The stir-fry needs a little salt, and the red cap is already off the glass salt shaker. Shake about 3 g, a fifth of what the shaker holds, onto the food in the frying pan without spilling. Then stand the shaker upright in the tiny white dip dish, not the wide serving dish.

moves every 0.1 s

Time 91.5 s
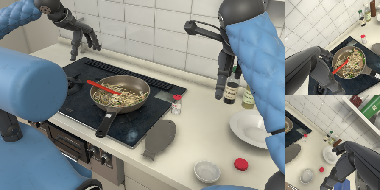C534 R553578378500600500555500584096t517487622i529606624m506607625r482607621e553577297 L449591455500600500445500416096t517513622i529394623m506393625r482393621e364574447

R499499499 L499499499
hold
Rr501490501
Rr504458495
Rr505437468
Rr504447448
Rr501475453
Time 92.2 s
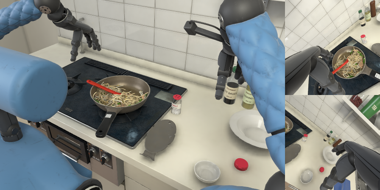C534 R553578378500600500555500584096t517487622i529606624m506607625r487544593e553577297 L449591455500600500445500416096t517513622i529394623m506393625r482393621e364574447

hold
hold
Rr500500497
hold
Lr501511501
Lr504542495
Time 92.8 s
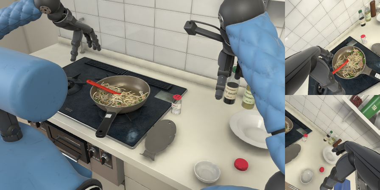C534 R553578378500600500555500584096t517487622i529606624m506607625r487540567e553577297 L449591455500600500445500416096t517513622i529394623m506393625r482395621e364574447

Lr505563468
Lr504553450
Lr501526456
hold
Lr500501493
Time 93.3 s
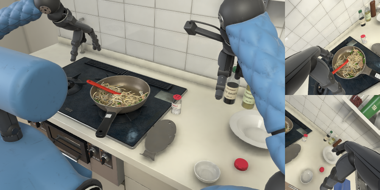C534 R553578378500600500555500584096t517487622i529606624m506607625r487540566e553577297 L449591455500600500445500416096t517513622i529394623m506393625r487461572e364574447

Rt500501500 Lm500501500r500499495
R500504507502501502500t500506502i499494501m500494500 L500504504500499500500t500494502i499506501m500506500
R501513518504503505500t500511502i499489501m500488500 L502512512501498501500t500489502i499511501m500512500
R503522528507504507500t500507502i499493501 L504520520502497503500t500488502i499511501m500512500
R504528536509505509500t500504500i500495500m500495500 L505525525502496503500t500488500i499512500m500512500
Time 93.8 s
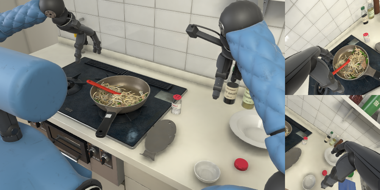C534 R554584386494600506558499582084t517496624i528596625m506597625r487540566e555579299 L450596460497600501448500415083t517503624i528404625m506404625r487460567e366576448

R504531538511506511500t500502500i500500499 L506527526502495503500t500490500i499512500m500512500
R503532539512506511500t500509501i500495500m500496500r500500499 L506528526502495503500t500491499i499511500m500512500
R503532539512506511500t500501500i500499500m500499500r500501500e506514509 L506528525502496503500t500489500i499510500m500512500
R503533540513506511500t500505501i500496501m500496500 L505529524502496503500t500490500i500505500m500505500
R502534540513506512500t500498499i500501500m500501500r500500501 L504530524502495503500t500496500i500504500m500504500e509510505
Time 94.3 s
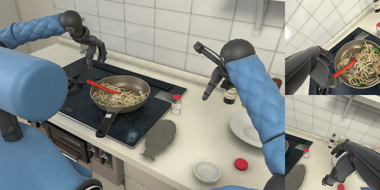C534 R556600407477594525566496575077t517501624i528594625m506594625r487540566e559588304 L454611474492600503454499411054t517489624i527419625m506420625r487460567e370583452

R502535539513506512500 L505531523502495503500t500497500e510511505
R501535538513506512500 L505532520502496502500i500502500m500502500e511514506
R501537538513505512500 L504534518502497502500t500488499i499507499m500507499r500500497e510515506
R499537538514505512500 L503534516502497502500t500497500i500502500m500502500r500500499e510513505
R498538537514505512500 L502535512501497502500t500501500i500499500m500499500
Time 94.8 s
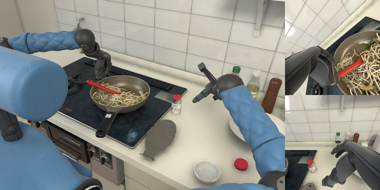C534 R556622431459576551575495566079t517499624i528594625m506595625r487540567e561598312 L457631486486599506462500407037t517479623i526426624m506426624r487460565e375589454

R498539536514505512500 L501531508501498501500r500500501
R496539535514505512500 L500523503501499500500r500500501
R493540533513504512500 L499514500
R491540531513503512500 L499505499
R490537525511502511500
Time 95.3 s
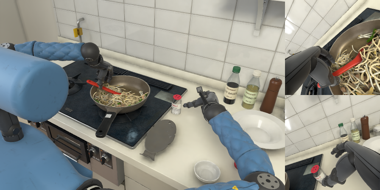C534 R554643451449550570580498560079t517499624i528594625m506595625r487540567e561615325 L457643489484599506464500407045t517484624i526422625m506422625r487460567e376594456

R490531518509502509500
R493519511506501505500 L499498499
hold
hold
R499499499500501500500
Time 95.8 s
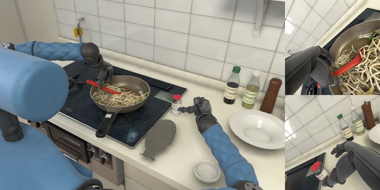C534 R551652457446539574581500559079t517499624i528594625m506595625r487540567e559628329 L457642489484599506464500407045t517484624i526422625m506422625r487460567e376594456

hold
hold
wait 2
R499498499
R498496498 L499498498
hold
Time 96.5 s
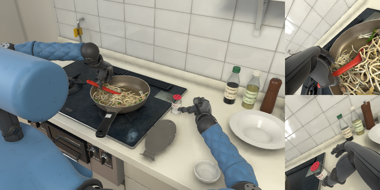C534 R551652457446539575581500558079t517499624i528594625m506595625r487540567e559628329 L457643489484599506464500407045t517484624i526422625m506422625r487460567e376594456

hold
hold
R493501505t500502500i500497500m500498500
R488503510t500505500i499495500m500495500
R485505513i499495500e493506517
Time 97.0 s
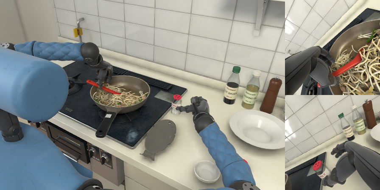C534 R549653458446539575581500558077t517500624i528593625m506594625r487540567e558630331 L457642488484599506464500407045t517484624i526422625m506422625r487460567e376594456

R485505513t500505500i499495500m500495500
R485505513t500505500i499495500m500495500 L499498499
R487505511t500505500i499495500m500495500
R489504509t500504500i500495500m500495500
R492502507t500504500i500495500m500495500
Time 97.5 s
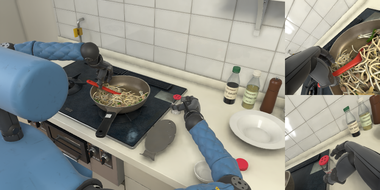C534 R542656466446539575581500558060t517508624i527584625m506585625r487540567e554634338 L457642489484599506464500407045t517484624i526422625m506422625r487460567e376594456

R494501504t500504500i500495500m500495500
R496500502t500504500i500495500m500495500
Rt500504500i500495500m500495500
R499498499t500504500i500495500m500495500
Rt500504500i500495500m500495500
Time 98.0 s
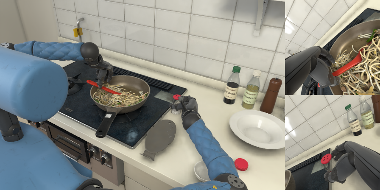C534 R540657468446539575581500558048t517513624i526577625m506578625r487540567e553635340 L457642489484599506464500407045t517484624i526422625m506422625r487460567e376594456

Rt500504500i500495500m500495500
Rt500504500i500495500m500495500
R499499499t500504500i500495500m500495500
Rt500501500i500499500m500499500
Rt500510498i500496499m500496498r500500498
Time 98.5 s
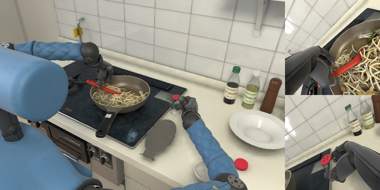C534 R540657468446539575581500558039t517516624i526572625m506572625r487540567e553635340 L457642489484599506464500407045t517484624i526422625m506422625r487460567e376594456

Rt501521496i499492498m500492497r500500497
Rt502527493i499488497m500488496
Ri499488497r500500497
Rt502526494i499486497m500487496r500500497
Rr500500497
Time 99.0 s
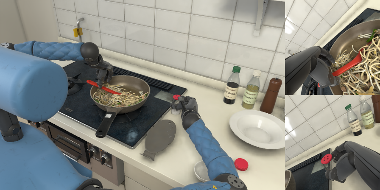C534 R540657468446539575581500558036t517519623i526571625m506572624r487540563e553635340 L457642488484599506464500407045t517484624i526422625m506422625r487460567e376594456

R500499499r500500497
Rr500500497
hold
Rr500501498
hold
R500493497 L497500499t500494500i500505500m500505500
R502482496r500501499 L491503500
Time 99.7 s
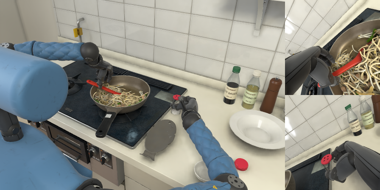C534 R540656467447540575581500558036t517519623i526571625m506571624r487541558e554635340 L457642489484599506464500407044t517483624i526423625m506423625r487460567e376594456

R502468494501499499500 L489507500i500505500m500505500
R500457493501498498500e507471497 L492511500t500495500i500505500m500505500
R493455494504496494500e506472498 L497511500t500496500i500505500m500505500
R483457498508492487500 L498506500t500496500i500505500m500505500
R475466501511489483500 Lt500496500i500505500m500505500
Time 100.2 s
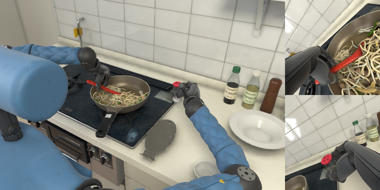C534 R538636465446541574577488563036t517519623i526570625m506571624r487542557e557623337 L454648489484599506464500407028t517476624i525432625m506432625r487460567e373597456

R471470503512487481500 L499499499t500495500i500505500m500505500
R469475503513487480500 Li500505500m500505500
R470477503513487480500 Lt500495500i500505500m500505500
R471481503513487480500 Lt500495500i500505500m500505500
R472482503513487480500 Lt500501500i499505500m500505500
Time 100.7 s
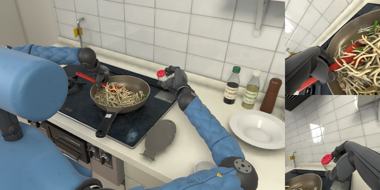C534 R522624467444545570547448571036t517519623i526570625m506571624r487542557e556621342 L453648489484599506464500407015t516471624i525439625m506439625r487460567e373597456

R472485502513487481500 Li499506500m500505500
R475488502513487481500 Li499506500m500505500
R475491502513487480500 L499495499501501501500t502489497i500505498m500503498
R476491502513487480500t504527493r500501499 L493488501502501503500t503471491i499512495m500509495r500500498
R475492502512487480500 L486483503502500504500t506458482i499518491m500514491r500500497
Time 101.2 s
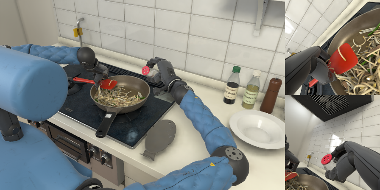C534 R508618470445549568504421561036t517519623i526570625m506571624r487542557e552619349 L451646490482598507464500407009t515470623i524444624m506446623r487460566e371596456

R475492502512488481500 L484482505501500503500t507458480i498519491m500515491
R476493501513488481500 L483484505t507467483i499515493m500511494r500500497
R476493501513487480500 L482484506501500501500t506473485r500500497
R475492502512487480500 L481484506501500501500t506473485i499514493m500511494r500500497e489494497
R475492501512487481500 L481484505t506472485i499515493m500512494r500500497
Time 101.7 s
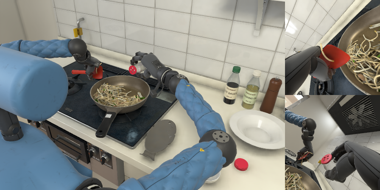C534 R494615472449554567460416537035t518519623i526571625m506571624r486543556e546613358 L441639494479597509464500407000t515456620i524449622m506450621r487460561e364594455

R478493501511489483500 L482485505500500501500r500500497
R482494501510491485500 L483486505i499516493m500513493
R488495500507494490500 L487488504t507472484m500514493r500499498
R495497498503497496500 Li499517492
Lt507471483m500514492
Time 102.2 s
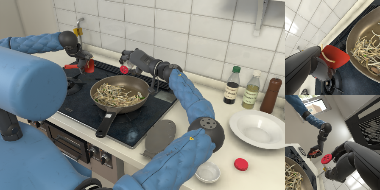C534 R486613473451556567438424518035t518519623i526571625m506571624r486543556e541609364 L433633497478597508464500407000t515456620i524450623m506451622r487459558e358593453

R502498498500500500500t501527493 Lt507470483r500499499
Lm500514492
R500498498 L500498498r500499499
Li499517492r500499499
hold
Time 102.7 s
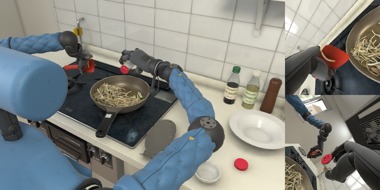C534 R486613473451556567438424518035t517519623i526570625m506571624r486543556e541609364 L433634497478597508464500407000t515456621i524450623m506451622r486458557e358593453

hold
L500498498501500501500t506471484
Lt505477489i499513494m500510495
L500500498t506474487i499515493m500512494
Lt505477489i499513494m500510495
